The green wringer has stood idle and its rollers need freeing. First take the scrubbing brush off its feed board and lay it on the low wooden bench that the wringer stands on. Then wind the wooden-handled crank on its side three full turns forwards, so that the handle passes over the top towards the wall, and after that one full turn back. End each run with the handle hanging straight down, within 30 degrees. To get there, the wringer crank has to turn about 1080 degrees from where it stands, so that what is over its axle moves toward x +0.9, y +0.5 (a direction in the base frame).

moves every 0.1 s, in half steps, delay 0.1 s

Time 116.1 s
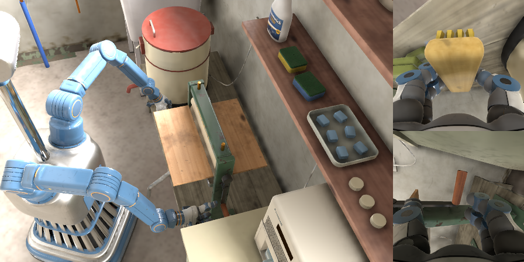C553 R523864416593526525480595477071t500428616i515522618m485522618e431785406 L473909588546589494513500599045t500534615i515466617m485466617e399801585

R513518500484490482500 L502554507500506497500
R510514501489492485500 L500536503
R507510501493494489500 L500526500
L501512498
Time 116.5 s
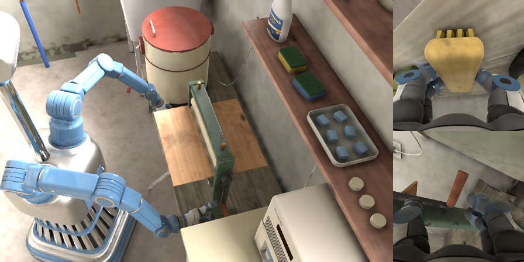C553 R526868416594516529495594465071t500428616i515522618m485522618e432795407 L473923590546588491518500598045t500534615i515466617m485466617e394820584

L500502500
hold
hold
R506502502 Lt500489497i500511497m500511497
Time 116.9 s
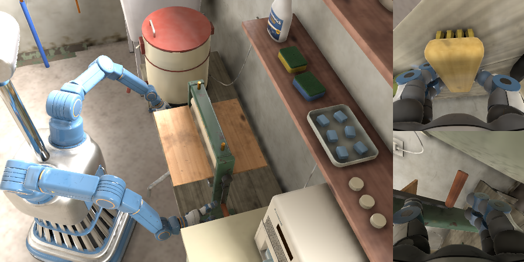C553 R526869416594514530498593464071t500428616i515522618m485522618e432797407 L473924590547588491518500598045t500534615i515466617m485467617e394821584

R513504503 Lt500496499i500504499m500504499
R517506504 Lt500501500i500499500m500499500
R523510506 Lt500501500
R529512509501500498500 Lt500501500i500498500m500498500
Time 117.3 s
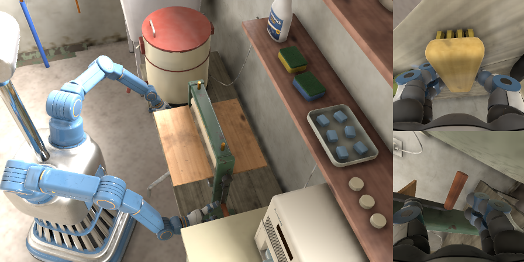C553 R529870417594514530498593464071t500428616i515522618m485522618e432800407 L473924590547588491518500598047t500535616i515466617m484466617e394821584

R534512510 L500500500t500502500i500498500m500498500
R536508510500500497500 L501490498t500506500i500494500m500494500
R534504510501500496500 L501478498t500513500i500488500m500489500
R525500508 L500462497500498500500m500489500
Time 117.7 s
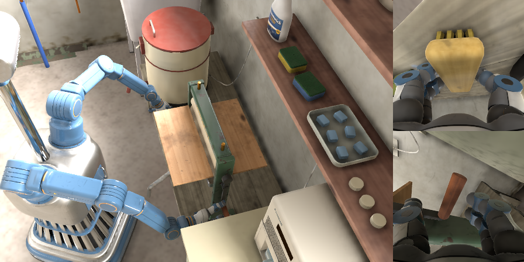C553 R536872419594513530499593464071t500428616i515522618m485522618e432809409 L473923590547588491518500598052t500538616i515463617m484463617e395820584

R520496507501500498500 L498446493500496500500t500508500i500492500
R516490506503500497500 L495430488500492500500
R510488506503500497500 L494420482500490503500
R507486504501500496500 L494418479500490503500
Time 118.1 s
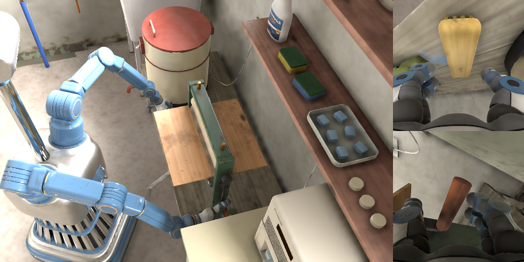C553 R542871420595510531501594466071t500428616i515522618m485522618e431817410 L472910588547588494513500599072t500548616i515453618m484453618e399799585

R504486501501498496500 L494426479500490500500
R500486500501498496500 L494442485500490500500
R497486497503500497500 L496460489500492500500
L497480495
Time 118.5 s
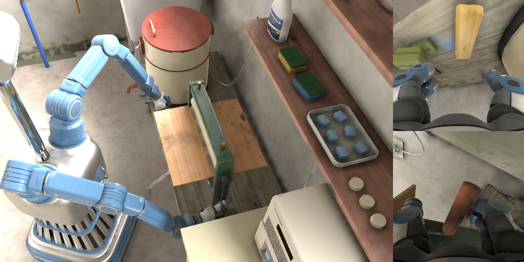C553 R542868421595507532504594467071t500428616i515522618m485522618e431816410 L471895584547588498506499600073t500549616i515453618m484453617e408779579

Ri500498499
Ri500496498
Ri501494498
R496496499i501492497
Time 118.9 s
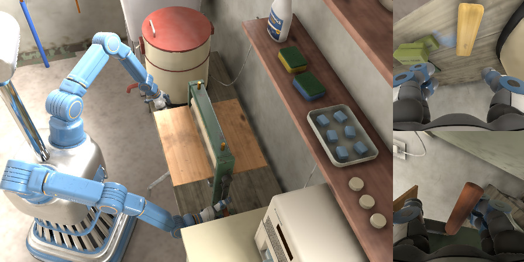C553 R542868421595506532505594468072t500428616i515523618m485522618e431816410 L471894584547588498505500600073t500549616i515453618m484453617e408778578

R480492496504500498500i501491496e504470501 L500500500
R461486491508500499500i501490496
R435474487516498503500i501488494
R413458485522500505500
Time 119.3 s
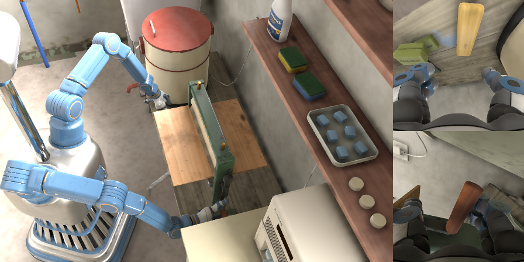C553 R536867419595505532504596472072t500428616i515524619m485522618e432805408 L471894584547588498505500600073t500549616i515453618m484453617e408779578

R408444485520502507500i500487494
R411434491518504507500i498487495m500499500e485388477
R421420494513504506500i495487495m499497499e478386486
R433414493508504506500i494488495m498494498e471390488
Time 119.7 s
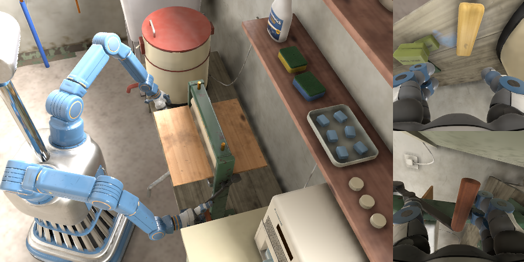C553 R519859415595507530498599486073t500428616i519525618m486523618e430787402 L471894584547588498505500600073t500549616i515453618m484453617e408779578

R442410491505502504500m498493498e463398488
R453404494504500501500i494489495m498493498e458402491
R464398499503500500500
R477396502500502500500
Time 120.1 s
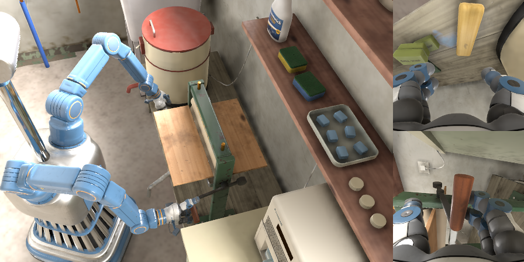C553 R504838412596509528494599491068t500428616i517519616m485518617e420760399 L471894584547588498505500600073t500549616i515453618m484453617e408779578

R492396504
R505394507
R521396510497502500500
R534400513496502499500
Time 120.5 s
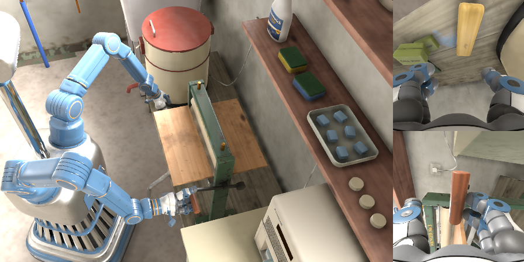C553 R504816412596509526493599491067t500428616i516519617m484518617e409744400 L471894584547588498505500600073t500549616i515453618m484453617e408779578

R548404517496500499500
R559412520494500498500
R572422524494500495500
R582432527494500495500
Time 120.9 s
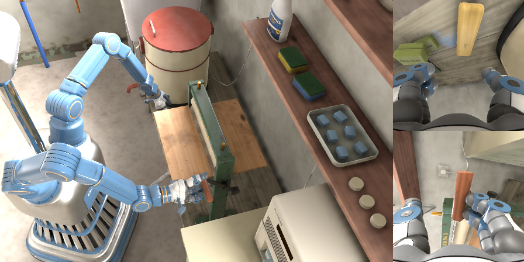C553 R514800415596510525493599488069t500428616i515521617m483519618e406740402 L471894584547588498505500600073t500549616i515453618m484453617e408779578

R589442528494500495500i498490495m503504500
R595452530494502495500i497489494m505506499
R599464531492502494500m507506499
R601478532492500491500m507504499
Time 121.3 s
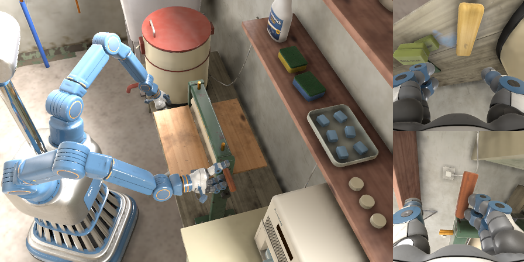C553 R533790420596509525495598484073t500428616i512526619m484522618e413746407 L471894584547588498505500600073t500549616i515453618m484453617e408779578

R598492533493500489500m504500499
R586508531493500489500m498497500
R562514523493498489500m496496500
R535512514495498488500
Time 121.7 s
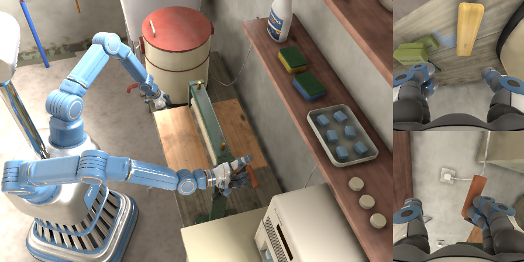C553 R553792426597509523497598478079t500428616i509535620m489525617e426766412 L471894584547588498505500600073t500549616i515453618m484453617e408778578

R518500510
R509492508
R506486508498498493500
hold
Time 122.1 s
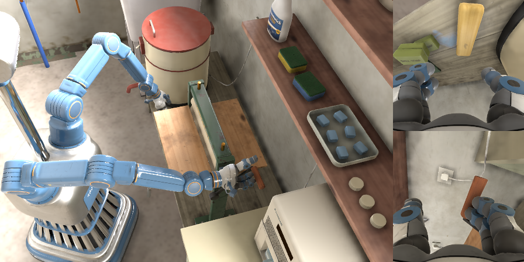C553 R557796427597507523499597476076t500428616i508532619m485522617e429773413 L471894584547588498505500600073t500549616i515453618m484453617e408779578

hold
R501504496
hold
R496510499498500499500
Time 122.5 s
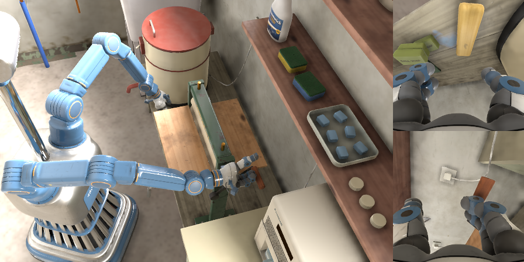C553 R558794427597504524502597476066t500428616i511512612m485522617e429775414 L471894584547588498505500600073t500549616i515453618m484453617e408779578

R490528497497500497500
R474548494497498495500
R458568488495498493500e494484498
R446580481495498493500e495486496
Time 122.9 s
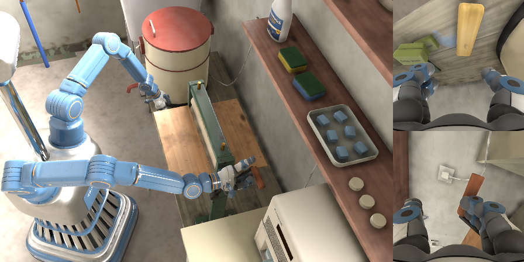C553 R554802426597502525505596474066t500428616i511512612m485522617e429773413 L471894584547588498505500600073t500549616i515453618m484453617e408779578

R442584482495498493500
R440584481496498492500
R440584481496496492500
R440584484496496492500
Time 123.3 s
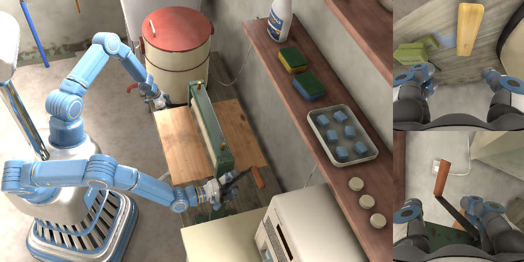C553 R542818423597498526510595471066t500428616i511512612m485522617e428772411 L471894584547588498505500600073t500549616i515453618m484453617e408779578

R442584485498496493500
R445584485498496493500
R446588486498498493500e511552491
R449592486498498493500e508562481
